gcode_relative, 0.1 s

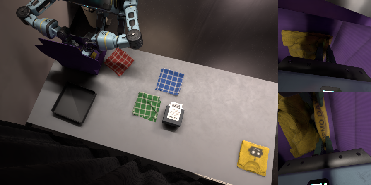R 523 -50 845, 41 17 -90, 91 2 42, 9. L 522 55 846, 41 -20 -89, 91 2 41, 10. Base. Camera 1017 666 2142, -28 -13 -95, -29 96 -4

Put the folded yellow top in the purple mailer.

T1 G91 G1 X-5.4 Y-0.9 Z0.2 A0.0 B1.1 C0.0 S5.8
T2 G91 G1 X-5.8 Y-1.1 Z-0.5 A-0.1 B1.3 C0.0 S5.3
